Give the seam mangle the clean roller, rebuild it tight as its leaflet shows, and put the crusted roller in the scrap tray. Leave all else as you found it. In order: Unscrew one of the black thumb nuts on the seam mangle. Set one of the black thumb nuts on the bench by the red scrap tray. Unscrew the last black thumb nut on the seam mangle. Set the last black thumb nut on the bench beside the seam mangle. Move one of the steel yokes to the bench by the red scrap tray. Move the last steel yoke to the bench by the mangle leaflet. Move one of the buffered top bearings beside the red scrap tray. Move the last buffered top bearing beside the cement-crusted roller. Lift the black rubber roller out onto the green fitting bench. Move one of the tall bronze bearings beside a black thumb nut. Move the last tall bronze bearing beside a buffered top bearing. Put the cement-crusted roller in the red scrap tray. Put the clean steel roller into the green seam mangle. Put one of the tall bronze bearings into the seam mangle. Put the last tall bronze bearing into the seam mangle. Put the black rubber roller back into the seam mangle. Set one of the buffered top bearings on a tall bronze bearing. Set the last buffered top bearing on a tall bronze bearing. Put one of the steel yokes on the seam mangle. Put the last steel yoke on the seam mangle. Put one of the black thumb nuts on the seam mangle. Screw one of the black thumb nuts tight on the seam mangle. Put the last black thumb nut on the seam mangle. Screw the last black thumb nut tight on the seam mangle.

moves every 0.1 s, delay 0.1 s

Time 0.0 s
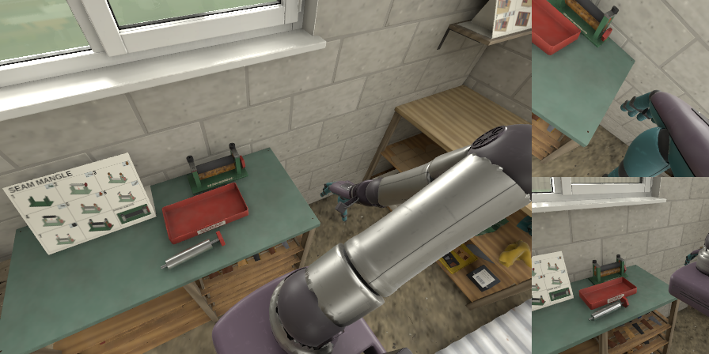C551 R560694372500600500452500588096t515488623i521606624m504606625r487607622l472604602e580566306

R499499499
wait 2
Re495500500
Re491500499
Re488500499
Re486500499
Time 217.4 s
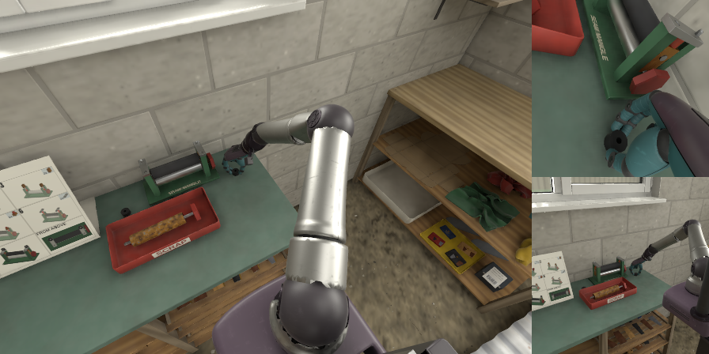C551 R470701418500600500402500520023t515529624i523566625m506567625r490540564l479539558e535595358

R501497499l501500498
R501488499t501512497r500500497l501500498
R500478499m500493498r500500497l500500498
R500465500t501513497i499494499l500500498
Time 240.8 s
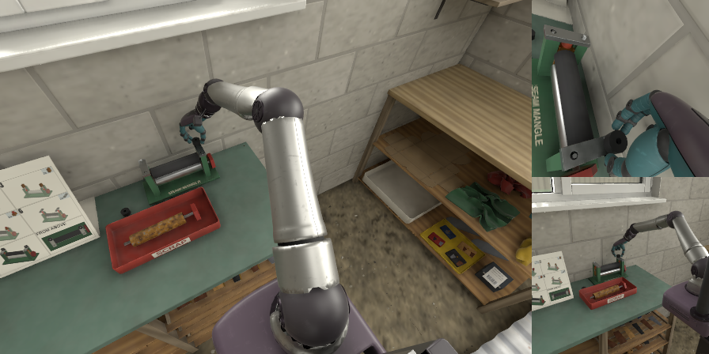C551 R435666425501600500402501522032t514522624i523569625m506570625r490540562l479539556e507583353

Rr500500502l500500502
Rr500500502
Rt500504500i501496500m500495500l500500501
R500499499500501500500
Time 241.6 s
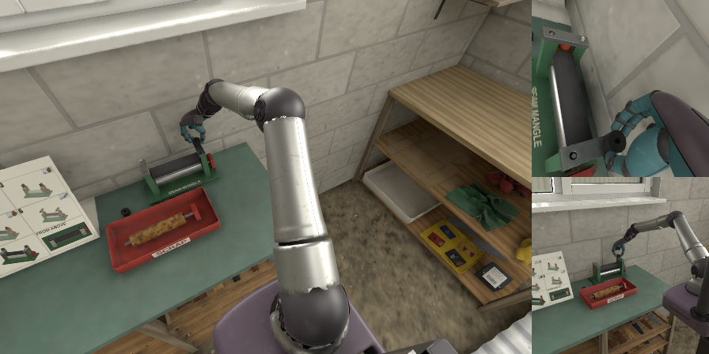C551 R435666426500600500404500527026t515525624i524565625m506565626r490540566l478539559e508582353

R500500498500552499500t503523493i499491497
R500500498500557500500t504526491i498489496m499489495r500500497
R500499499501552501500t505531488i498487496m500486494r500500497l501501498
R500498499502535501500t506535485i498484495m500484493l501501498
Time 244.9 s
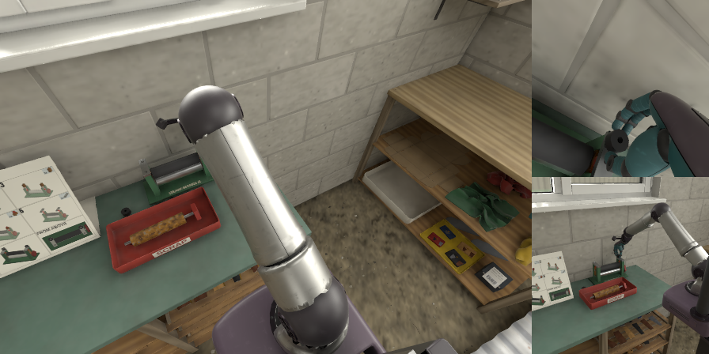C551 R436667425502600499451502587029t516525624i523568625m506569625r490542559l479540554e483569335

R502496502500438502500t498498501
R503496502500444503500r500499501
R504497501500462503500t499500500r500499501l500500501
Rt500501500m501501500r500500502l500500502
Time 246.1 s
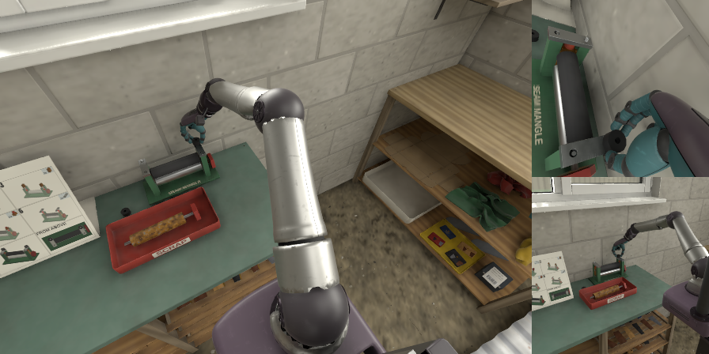C551 R436666426500600500402500521024t514527625i524566626m506566625r490540566l479539559e507583353

R500499498500526500500t504532487i497485494m499487494r500500497l500500498
R500500498500540500500t506539482i497481493m499484492l501500497
R499500498500551499500t505533486i497484494m499487494r500500497
R500500498500556500500t506531487r500500497l501500497
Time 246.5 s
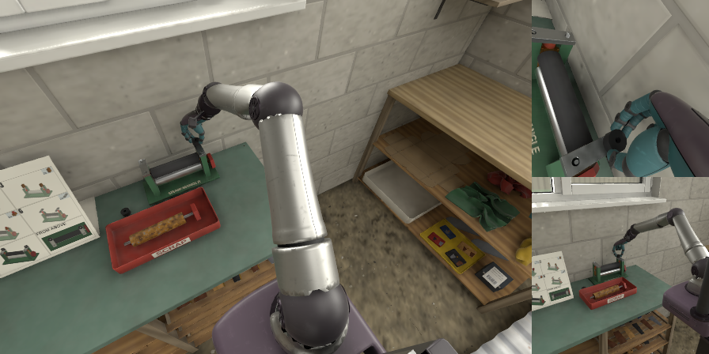C551 R435666426500600500411500545020t513530624i524564625m506564624r491540564l479539558e504576349

R500500499501557500500t506528489i497486495m500489495
R500500499501556500500t506525491i498488496m500490496r500500497l500500498
R500499500501556499500t506521493i499489497m500492497r499500497l500500498
R500499500501556499500l500500498
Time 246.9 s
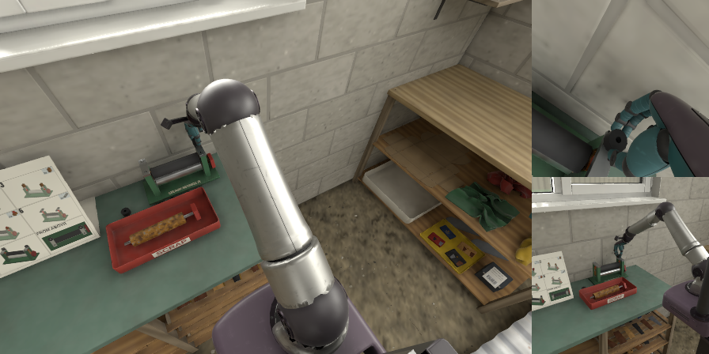C551 R436666426500600499456501590020t513530624i523565625m506564624r491540561l479539555e482568334

R499498500502545499500t505520493r500501498l500501498
R499498500502527499500r500501498
Rt505522492i498488496l500501499
R500498500t506525491m500491497r500501499l500501499
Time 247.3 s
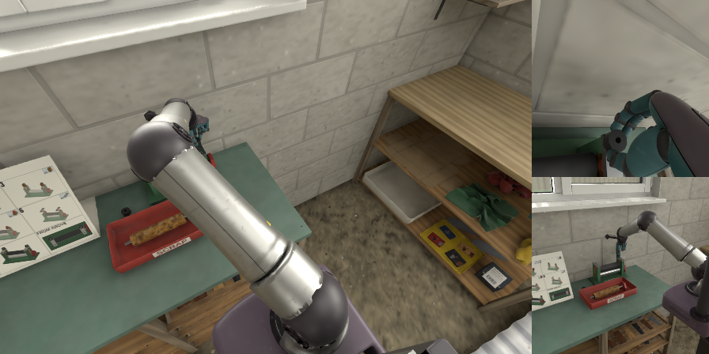C551 R436666426500600500507500600020t513529624i524564625m506564624r490540558l479540552e460578321

Rt506527490i498488496m500491496
Rr500501499l500501499
Rt504518495i498492498m499494498
R500498500500499500500t501504499i499498499m500498499l500500501
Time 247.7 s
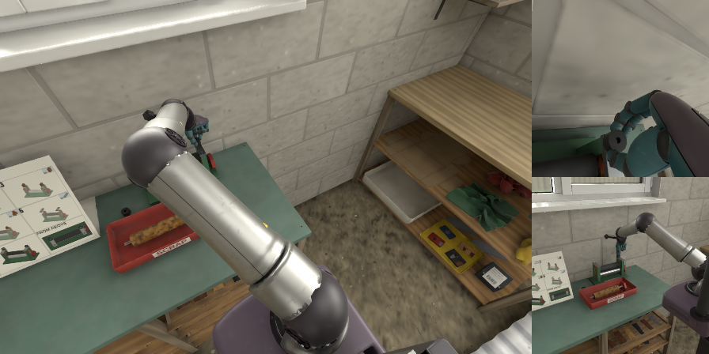C551 R436666426500600500510500600020t513529624i524564625m506564624r490541557l478541551e458579320

R500498500500493500500t500498500i500502500m500502500r500499501l500499501
R501499500500476500500t500496500i500503500m500504500
R501500499500460500500t501496500i500504500m500504500
R502500499500450500500
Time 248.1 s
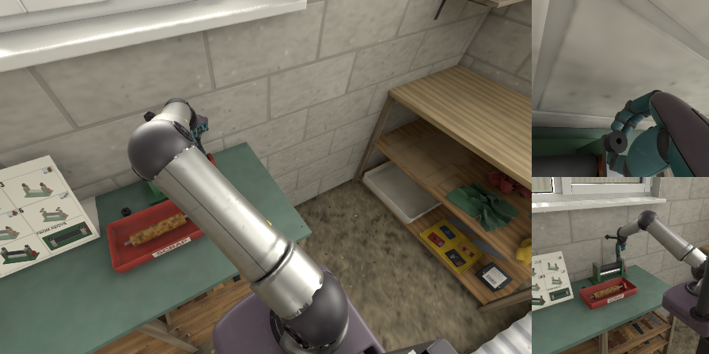C551 R436666426501600500495500600026t512526624i524567625m506567625r491540557l478541552e461576321

R501498499500446501500
R501498499500444501500
R501497500500441501500t498498500e586516554
R501497501501439502500
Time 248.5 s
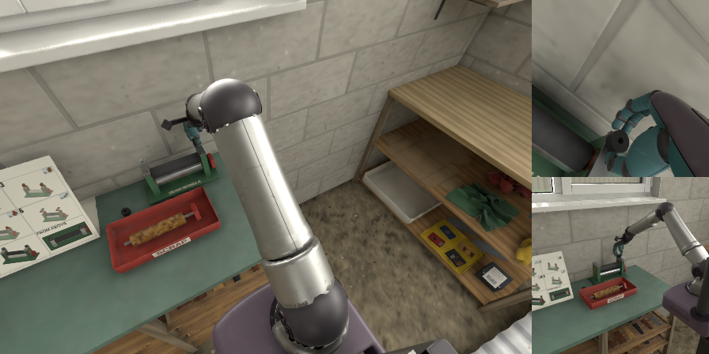C551 R435667425502600499438502578030t515524624i524569625m506569624r491540557l478540552e487569337

R502496501500438503500t498498500
R503496501500452503500t500499500r500500502l501500502
R504498501500471503500t501500500m500501500l500500503
hold
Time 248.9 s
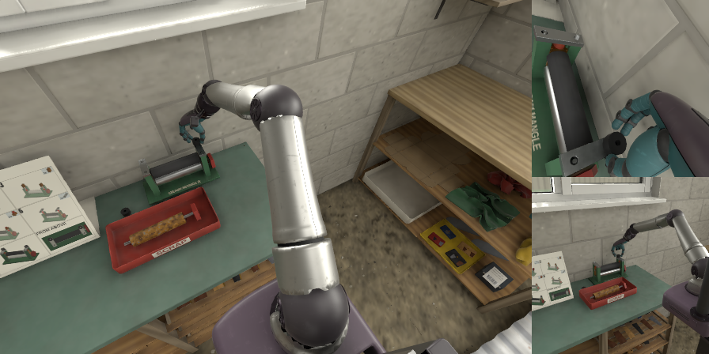C551 R435666426501600501404501526032t513522624i524569625m506569625r491540558l478540553e506580351

Rt501501500r500500502l500500503
Rt501501500i500501500
R501499499r499501504
Rr499501504l500500502
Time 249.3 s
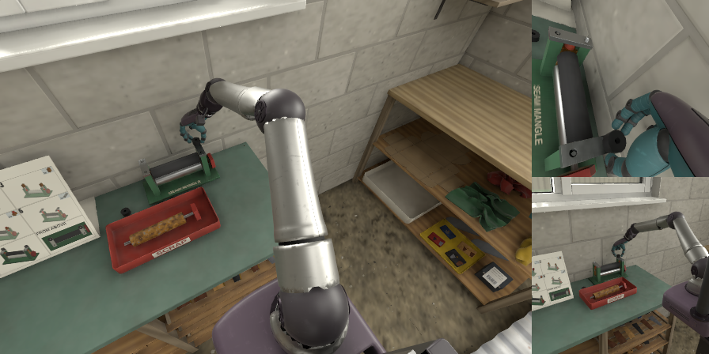C551 R436666426500600500402499520031t514523624i524570625m506570625r491540561l478540556e508583353

Rm500501500
Rr500500502
hold
Rr500499501l501499501
Rr500499501
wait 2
R501499499500501500500t501504500i500496500m500496500l500500501
R501499499500503500500
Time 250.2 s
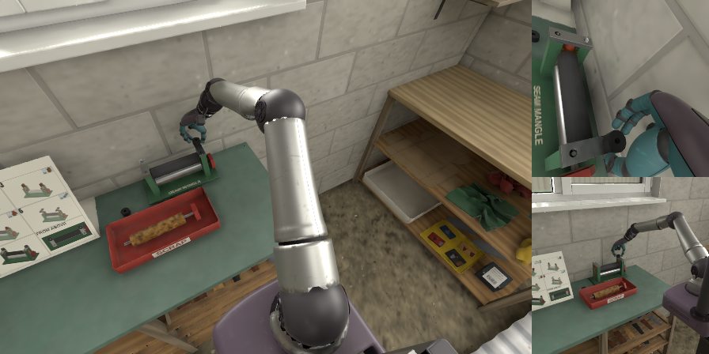C551 R436666426500600500402499520032t514524624i524570625m506570625r490540566l479539559e508583353

R501499499500507500500i500496500
R500499499500514500500t500498500i500496500m500496500
R500499498500529499500i500496500
R500499498500543499500t500501500i499500500m500501500
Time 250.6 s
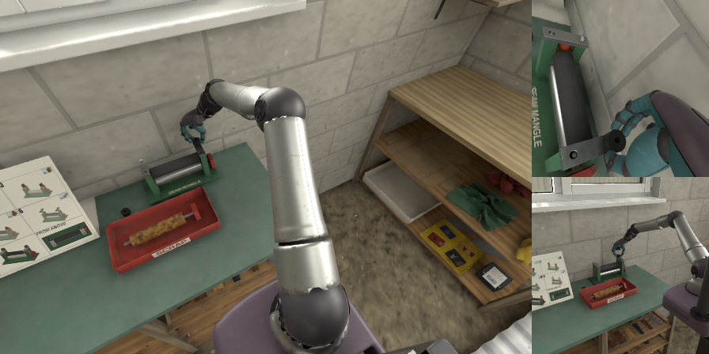C551 R436666426500600500404500527026t515525624i524566625m506566625r490540566l478539560e508581352

R501500498500552499500t502518496i498493498m500494498r500501499l501500498
R502500499501556500500t504534488i497486495m499486494r500500497l501500497
R502499500501557500500t506545477i497477491m499477489
R502499501501556500500r500500497l501500497e405503443
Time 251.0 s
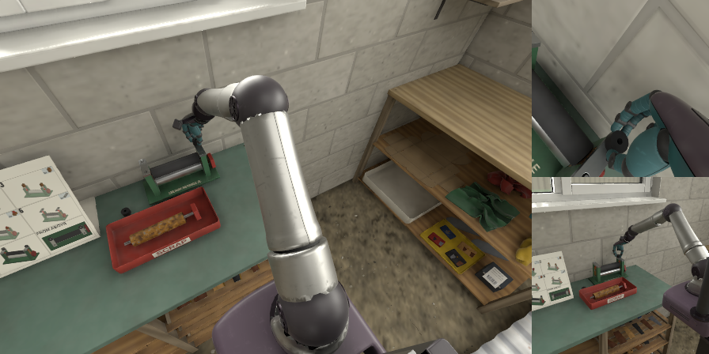C551 R435666425501600499431501573021t514529624i523564625m506566625r490540565l479539558e495570342

R502498501501556499500t507543477i496476490m499475488r500500497
R502497501501555499500t509540480i495479491m497477489l500500498
R503496501502541498500t510536484i497482493m499479491r500500497l500500498
R505496501502524498500t511531487i500484494m505484493l500500498
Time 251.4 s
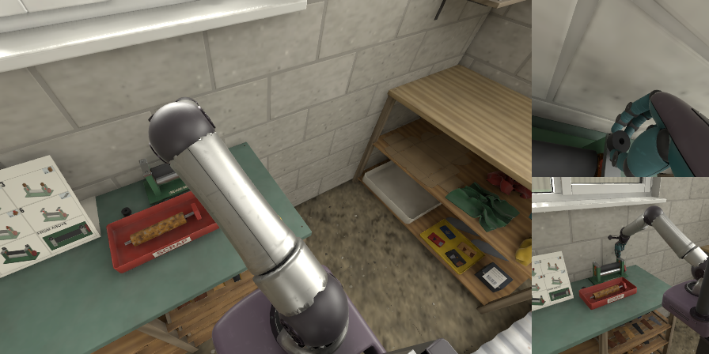C551 R435666426499600498489501599019t510530623i521563625m501564624r490540561l479540555e466573324

Rt512527490i499487496m503486495r500501497l500501498
Rt512522493i497491497m502488496l500501498
Rt512517495i497493497m500491496r500501498l500501498
Rt511512497i497494498m500493497r500501498
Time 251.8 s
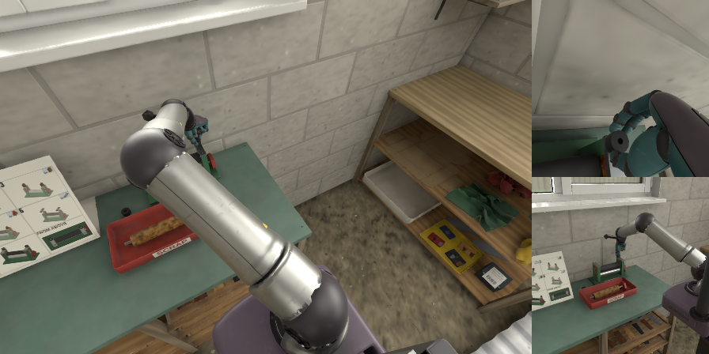C551 R436666425500600500509500600020t510530623i525562625m506566625r490540558l478540553e458579319

Rt505508499i499496499m500497499r500500499
Rt497502499i501498500m500501501r500500501l500500501
Rt496500499i501501500m500504501
Rt497498499i501503500m500506501r500500501
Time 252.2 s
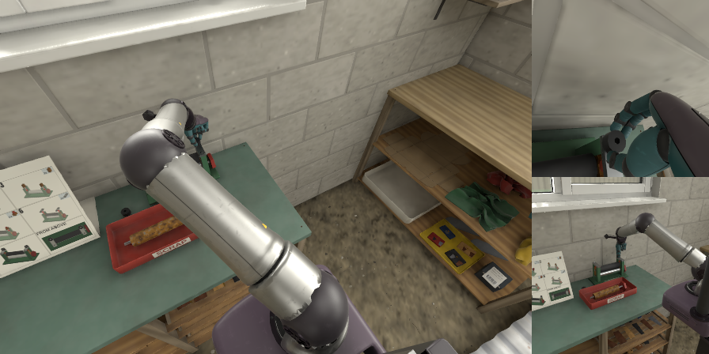C551 R436666426501600500509500600022t512527624i525564625m506564625r490541557l478541552e457579319

R501495499t500492500i500509500m500510500r500500502l500500501
R501486499t504491500i499509500m500506500r500499504l501498503
R496477495500497501500t504495501i499506500l500499503
R488473486500491501500t504499501i499502500r500498503
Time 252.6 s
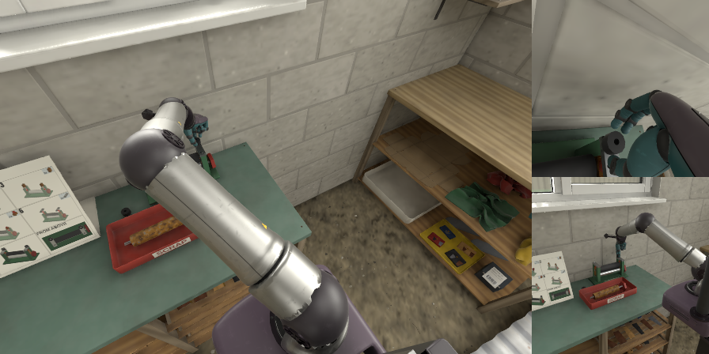C551 R436664426501600500509500600037t511521624i525572625m506573626r490540560l478540554e458578319

R476479475500483500500i499500500r500500502l500500502
R463490464500474500500r500500502
R454501457500468500500t501501500r500500502l501500502
R449507453500465500500r500500502
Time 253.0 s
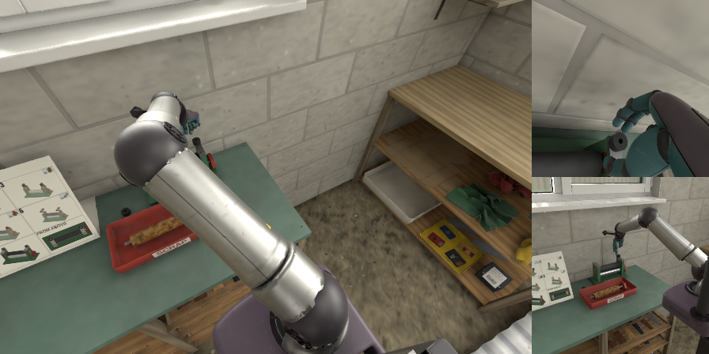C551 R428657419500600500493500600039t514520625i524573625m506574626r490539563l478539557e461571315

R448508452500464500500l500500502
R448508451500464500500r500501501
R448508451499464501500r500501501
R448508451499464501500
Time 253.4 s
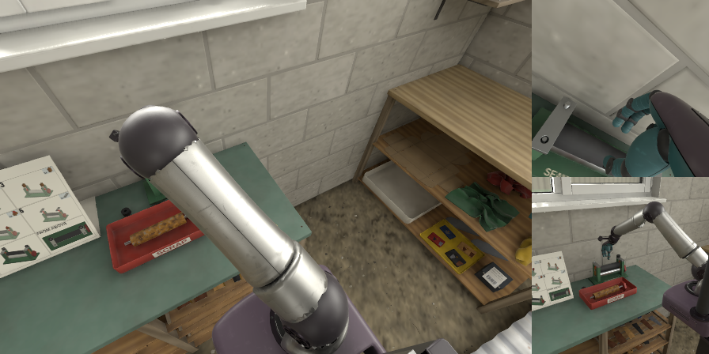C551 R411660403501600501453500589039t515520625i524573625m506574626r490540565l478539559e466565314

R448509451500464501500l501500501
R448509451500464501500
R449511452500464501500
R452515455499463501500
